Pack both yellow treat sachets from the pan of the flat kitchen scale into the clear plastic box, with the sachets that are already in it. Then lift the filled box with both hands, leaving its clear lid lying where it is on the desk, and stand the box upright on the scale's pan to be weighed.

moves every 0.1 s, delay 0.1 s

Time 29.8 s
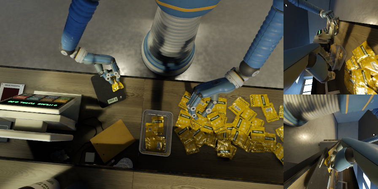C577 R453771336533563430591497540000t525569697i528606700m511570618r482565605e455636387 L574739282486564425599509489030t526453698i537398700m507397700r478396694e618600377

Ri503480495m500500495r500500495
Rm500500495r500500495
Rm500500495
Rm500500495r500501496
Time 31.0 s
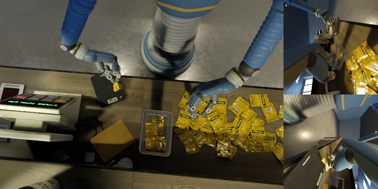C577 R457755332527564428594500535000t527574696i529601699m511571602r481568590e462620386 L574738282486564425599509489030t526453698i537398700m507397700r478396694e618599377

R540462463500509500500t501509497i502487497r500501499
R543470460500509499500t500504499i500493498
R546481457500509499500t501502499i501494498
R548488455499509499500t501505498i501492498
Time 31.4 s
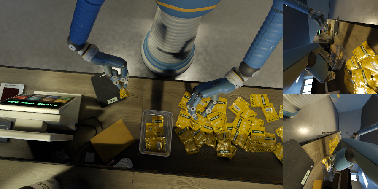C577 R468744320519565426597500525000t527573696i529601699m511572601r481569590e475606387 L574739282486564425599509489030t526453698i537398700m507397700r478396694e618599377

R549494455499508499500t501507498i502491498
R549496455499509500500t501510497i502489498
R549497455499509500500t501512496i502488497r500500501
R550497454499509500500t501514495i502485496
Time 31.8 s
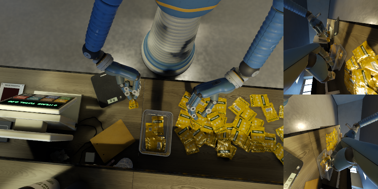C577 R483741304511565425599500515000t527572697i529600699m511572601r481569589e487603385 L574739282486564425599509489030t526453698i537398700m507397700r478396694e618599377

R550498454499509500500t501516494i502484495
R550498454499509500500
R550498454498509500500
R550498455498509500500
